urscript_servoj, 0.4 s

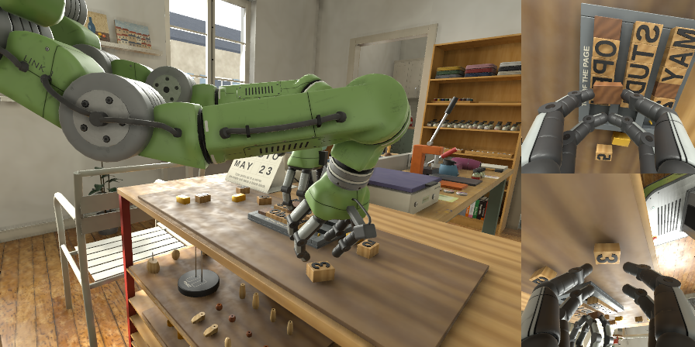R joints 36 -35 82 53 157 133 -57, 412 -303 64, 16 41 -90, -93 36 0, 42, tips 18 -29 146, 18 29 147, -18 29 146, -18 -29 147. L joints -38 34 33 30 139 120 9, 531 -150 74, 0 1 -100, 98 20 0, 34, tips 19 24 147, 18 -26 147, -18 -7 142, -18 7 141. Torso joints 714. Base. Camera 42 -614 285, 60 78 -20, 80 -60 3
servoj([0.6199, -0.6176, 1.4345, 0.9256, 2.7461, 2.3167, -1.0007]) # right
rq_move(170) # right
set_thumb([0.018, -0.029, 0.146]) # right
set_index([0.018, 0.029, 0.147]) # right
set_middle([-0.018, 0.029, 0.146]) # right
set_ring([-0.018, -0.029, 0.147]) # right
servoj([-0.6589, 0.5850, 0.5778, 0.5244, 2.4270, 2.0884, 0.1519]) # left
rq_move(186) # left
set_thumb([0.019, 0.024, 0.147]) # left
set_index([0.018, -0.026, 0.147]) # left
set_middle([-0.018, -0.007, 0.142]) # left
set_ring([-0.018, 0.007, 0.141]) # left
set_torso([0.714])
set_base([0.000, 0.000, 0.0000])

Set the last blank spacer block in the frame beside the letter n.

servoj([0.6193, -0.6214, 1.4346, 0.9290, 2.7457, 2.3163, -0.9974]) # right
set_index([0.018, 0.030, 0.147]) # right
set_middle([-0.018, 0.030, 0.146]) # right
servoj([-0.7389, 0.7976, 0.3555, 0.4374, 2.5160, 1.9309, 0.2170]) # left
rq_move(215) # left
set_thumb([0.019, 0.008, 0.142]) # left
set_index([0.018, -0.003, 0.139]) # left
set_middle([-0.018, -0.005, 0.141]) # left
set_ring([-0.018, 0.005, 0.141]) # left
set_base([0.000, 0.000, -0.0002])
